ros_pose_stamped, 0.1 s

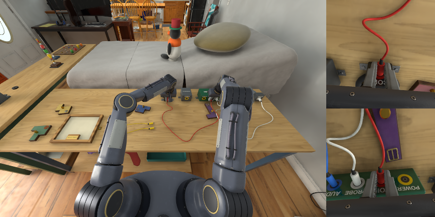R 673 -381 44, 29 1 -96, 0 100 1, 14. L 672 -37 44, 29 1 -96, 0 100 1, 14. Base. Head 0 49. Camera 47 0 646, 66 0 -75, 0 -100 0
right_pose: {position: {x: 0.6728, y: -0.3813, z: 0.0438}, orientation: {x: -0.001, y: 0.989, z: 0.003, w: 0.148}}
right_gripper: {position: 0.0137}
left_pose: {position: {x: 0.6721, y: -0.0365, z: 0.0437}, orientation: {x: -0.001, y: 0.989, z: 0.004, w: 0.146}}
left_gripper: {position: 0.0137}
base: {forward: 0.0000, left: 0.0000, turn_left: 0.000}
head: {pan: 0.001, tilt: 0.851}

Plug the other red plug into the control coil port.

right_pose: {position: {x: 0.6815, y: -0.3815, z: 0.0452}, orientation: {x: -0.002, y: 0.987, z: -0.002, w: 0.161}}
right_gripper: {position: 0.0000}
left_pose: {position: {x: 0.6806, y: -0.0368, z: 0.0443}, orientation: {x: 0.000, y: 0.987, z: 0.001, w: 0.160}}
left_gripper: {position: 0.0000}
base: {forward: 0.0001, left: 0.0000, turn_left: 0.000}
